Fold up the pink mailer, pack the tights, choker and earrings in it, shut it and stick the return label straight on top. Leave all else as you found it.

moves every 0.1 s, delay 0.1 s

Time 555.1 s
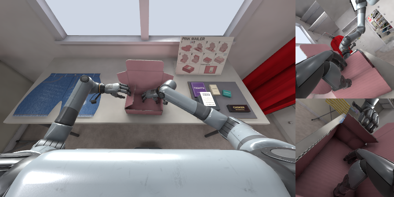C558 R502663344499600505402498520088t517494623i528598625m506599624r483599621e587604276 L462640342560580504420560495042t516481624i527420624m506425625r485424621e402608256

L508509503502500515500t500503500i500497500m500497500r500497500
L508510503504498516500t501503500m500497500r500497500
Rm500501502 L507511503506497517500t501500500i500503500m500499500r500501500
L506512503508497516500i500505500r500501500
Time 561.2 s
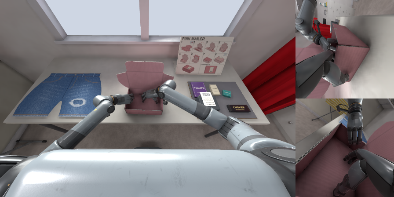C558 R501663344499600505402498520089t517493623i528599625m506598624r483599621e587604276 L462656347503576565400505499008t516463622i525440624m506438624r486436620e397607240

L500476497480501499500t500503500i500498500m500498500r500498500e491490522
Ri500501500 L499471496476500499500t500513501i501489500m500490500r499494500e493489527
Rm500500501 L496469496473499498500t501507502i501493501m500496501r500496500e493487530
L484471500473497494500t501509501i501492501m500494500r499494500e492486526
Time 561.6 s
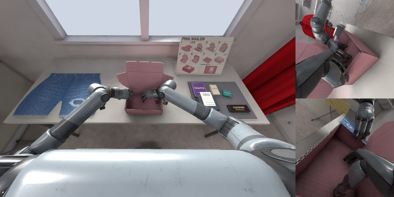C558 R502664344499600505402498520089t517493623i528598625m506598625r483599621e587604276 L462646344505591542400506499016t516467622i525436623m506434624r486434621e393602249

L471475506474495489500t501503501i500500501m500501500r500499500e493488520
Rt500506501 L460480511476494484500
L454482515479493482500t500498500i500501500r500502500
L456485519482493483500t500498500m500499500r500504500
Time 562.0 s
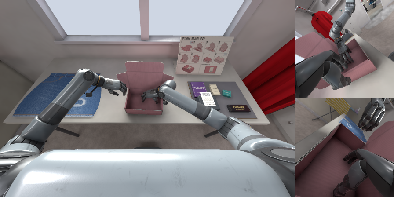C558 R501663344499600505402498520089t517494623i528599625m506599624r483599621e587604276 L451634343518598506403519488027t517475623i526431625m506431624r485430621e389597258

L463489522485495485500t501494499i500502500m500501500r500505500
R503516498 L478496528490497491500t500499500i500501500m500502500r500501500
Rt500507502m500501502 L490501534495498496500t500497500i500504500m500504500r500504500
L497504537i500504500m500504500r500504500
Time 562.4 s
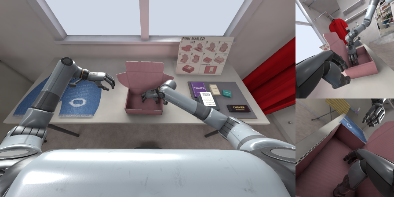C558 R502663344499600505402498520089t517493623i528599625m506598624r483599621e588604276 L436628352539591488410535475022t517471623i525432624m506432624r486434621e391594267

L500505538t500497500i499506500m500504500
Rt500507501m500501501 L502505538t500497500m500504500r500504500
L505505535t500497500i500504500m500504500r500504500
Rt500506501 L517504523t500497500i500504500m500504500r500504500
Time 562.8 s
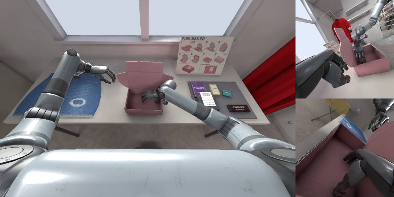C558 R502663344499600505402498520088t517494624i528599625m506599625r483599621e587604276 L435629367540591486410536474014t517468623i525438625m506437624r486439621e399590284

Rt500506501m500501501 L528503511t500497500i500504500m500504500r500504500
L533502503500500500500t500497500i500505500m500505500r500504500
L531502499t500497500i500505500m500505500r500505500
L526502498t500497500i500505500m500505500r500505500
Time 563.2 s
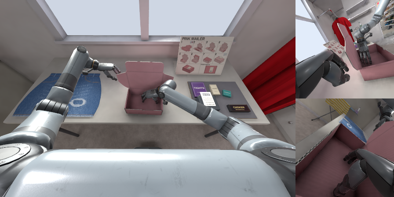C558 R501663344499600505402498520089t517494624i528599625m506599625r483599621e587604276 L446629373540591486410535474006t517465623i524443625m506442624r487444621e405590289

L518502498t500497500i500505500m500505500
L509501499t500496500
Lt500496500
L500502502
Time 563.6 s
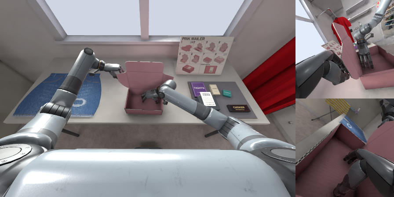C558 R501663344499600505402498520089t517494624i528599625m506599625r483599621e587604276 L454629371540591487410535474000t517461623i524448625m506448625r487449621e406593287

Rm500502501 Lt500495498i500504498m500502499
Lt501494498i500505498
Lt500497499i500503499m500501500
hold
L500503503
hold
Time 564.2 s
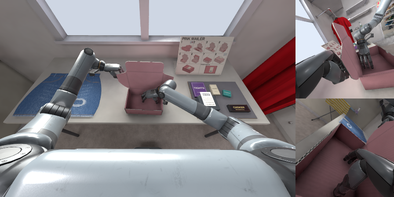C558 R502663344499600505402498520089t517494624i528599625m506599625r483599621e587604276 L454629371540591487410536474000t516460623i524448625m506449625r487449621e406593287

hold
hold
L495503495501499495500
L490504487502499490500
L489505481503499487500e489513474
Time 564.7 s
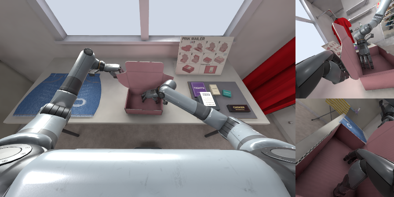C558 R501663344499600504402498520089t517494624i528599625m506599625r483599621e587604276 L454630370543590487412538474000t516460623i524448625m506449625r487449621e405594285

L493505477504499485500t501495498i500504498m500501499e491515471
L501505476505498484500t502488496i499508497m500503498e496518468
L508504477506497485500t503482493i499512495m500505497
L513503480509495489500
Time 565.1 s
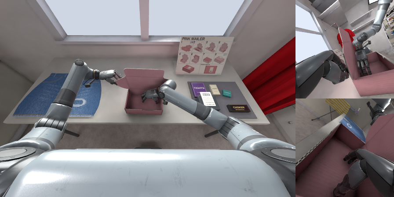C558 R502664344499600504402498520089t517494623i528599625m506599624r483599621e587604276 L452631360561579495423558475000t516459623i524449624m506450624r487449621e402601272

L517503484511493492500t503483493
L519502488512491493500
Rm500503501 L521502490513491494500
L524504490514493497500t502490496i499506497m500502499
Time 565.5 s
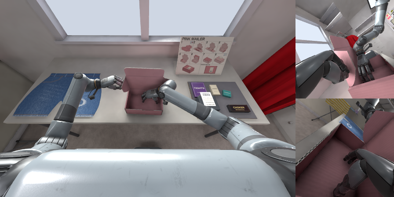C558 R502664344499600505402498520089t517494623i528599625m506599624r483599621e587604276 L458631353571569514434572478000t516458623i524450624m506450624r487449621e404610257

Rt500507501 L527505492514495500500t501499499i500501499m500499500
L529505498511497501500t501500500i500501500
L530504505508499502500i500501500m500499501
L525503510505500501500
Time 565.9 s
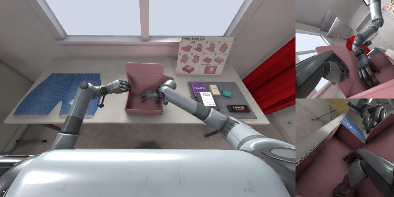C558 R502664344499600505402498520089t517494623i528599625m506599624r483599621e587604276 L469632350571563533437577488000t516459623i524448625m506450624r487449621e411615247

L518503513
L510503510t500498499
L504502506
hold
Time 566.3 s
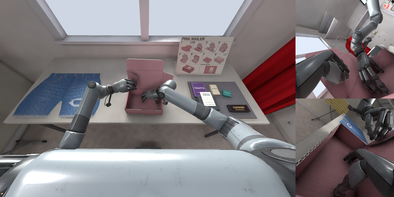C558 R502664344499600505402498520089t517494623i528599625m506599624r483599621e587604276 L476633353570562536437577492000t516460623i524448625m506450625r487452619e414616250

Rt500507502
hold
Li500502499
Rt500507501
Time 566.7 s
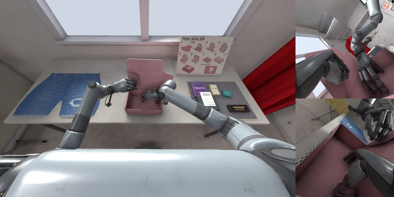C558 R502664344499600505402498520088t517494624i528599625m506599624r483599621e587604276 L477633353570562536437577491000t516460623i524448625m506450625r487451620e414616250

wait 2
Rt500506501m500502502
hold
Lt501497499i500503499
hold
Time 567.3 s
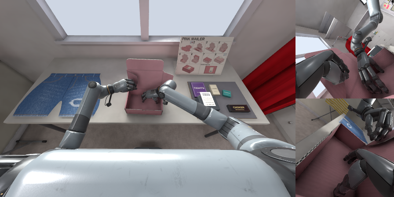C558 R502664344499600505402498520089t517494624i528599625m506599625r483599621e587604276 L477633353570562536437577492000t516460623i524449624m506450625r487451620e414616250

Lt501497500
R502514498 L499501501
R501502497m500503501 L495501495
R500487497i500498500m500499500r500497500 L489501487498500502500t501498499i500502499
R498476498498499499500m500499499 L481498480492500507500t501500499i500500499m500499500r500497501
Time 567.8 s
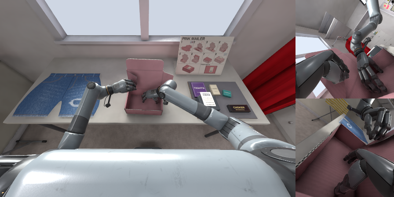C558 R502663342499600503402499520086t517498624i528599625m506602626r483599621e588604274 L475633350570562536436577491000t516459623i524449625m506449625r487450620e414616247

R499470498t500511501i500493501m500496499r500496500 L476494477487500513500t500501500i500498500m500497500r500496500
R499471498t501522501i499487502m500493500r500497500 L477493479485500516500t500507501i501492501m500492501r499492500
R500473499t500498499i500497500m500497500r500496500 L479495484485499516500t500503501i500496501m500495500r500495500e466477498
R500475500t500492498i500501499m500496500r500496500 L482498489488499514500t500507500i501492500m500491500r499492500
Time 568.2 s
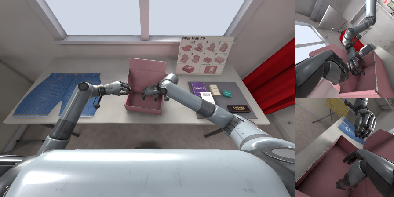C558 R502650342500600502402499520062t517513626i527589626m506595625r483595621e590601277 L465631341555580523423559477003t516463624i524444625m506444625r487444621e402611241

R501475500t500490498m500496500r500495500 L485500491492499511500t500501500i500498500m500498500r500498500
R505477500500500501500t500498499i500499499r500496500 L486500491495498510500t500506500i501494500m500494500r499494500
R510482499499501502500t500503500i500497500m500495500r500495500 L487500492496498509500t500502500i500498500m500498500r500499500
R516486499498502504500t500504500i500496500m500495500r500496500 L489500493497498509500t500507500i501493500m500493500r499493500
